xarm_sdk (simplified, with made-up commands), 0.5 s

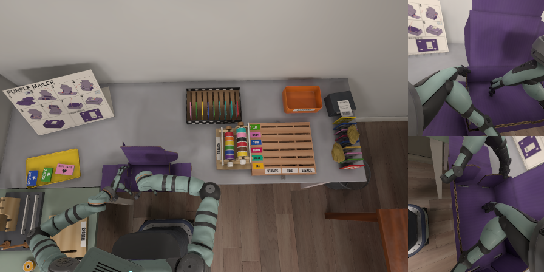R 410 -3 832, -34 -27 -90, 71 55 -44, 81, tips 14 -31 88, 18 110 89, 4 111 91. L 433 89 864, 10 -72 -68, -97 -21 8, 81, tips 13 31 89, 20 -109 91, 3 -112 90. Base. Camera 276 -281 2206, 27 0 -96, -2 -100 -1
right.set_servo_cartesian([410.5, -3.2, 832.5, -154.1, 0.3, 127.5])
right.set_gripper_position(850)
right.move_thumb(14.3, -31.5, 88.4)
right.move_index(18.0, 109.9, 89.5)
right.move_middle(3.6, 111.2, 90.6)
left.set_servo_cartesian([433.2, 89.3, 863.8, 172.9, -46.5, -72.7])
left.set_gripper_position(850)
left.move_thumb(13.4, 30.8, 89.1)
left.move_index(19.6, -108.6, 90.5)
left.move_middle(3.0, -112.0, 90.1)
base.move(0.0, 0.0, 0.0)

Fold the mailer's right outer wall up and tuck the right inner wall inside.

right.set_servo_cartesian([408.6, -5.2, 824.8, -152.7, -0.1, 128.1])
right.move_thumb(13.7, -30.4, 89.4)
right.move_index(18.0, 110.6, 89.6)
right.move_middle(5.6, 109.9, 92.6)
left.set_servo_cartesian([434.5, 87.4, 857.1, 174.8, -47.1, -72.6])
left.move_thumb(13.1, 30.3, 89.5)
left.move_index(9.3, -108.6, 89.8)
left.move_middle(4.9, -108.0, 92.3)
